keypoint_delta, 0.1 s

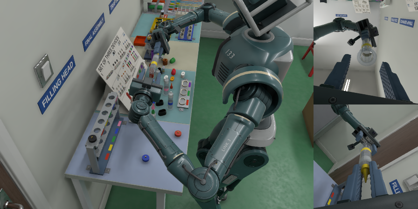R 4 624 973, -17 0 -99, -36 -93 6, 14. L -20 622 828, 18 0 98, -97 -19 17, 50. Base. Camera 991, 0 69 73, 100 0 0

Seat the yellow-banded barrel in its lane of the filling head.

R500500500498496500502505500 L501502518522504496478496504 B500500500
